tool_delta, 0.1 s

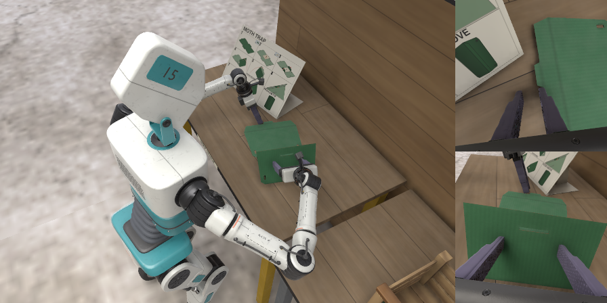R 239 1201 972, -14 57 81, 98 0 18, 100. L 140 1261 1291, 39 92 -6, 17 -14 -97, 30. Base. Camera 1284, -1 76 65, 100 1 0

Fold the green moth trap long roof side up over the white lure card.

R499500502500500500500 L505505491484500494501 B500500500
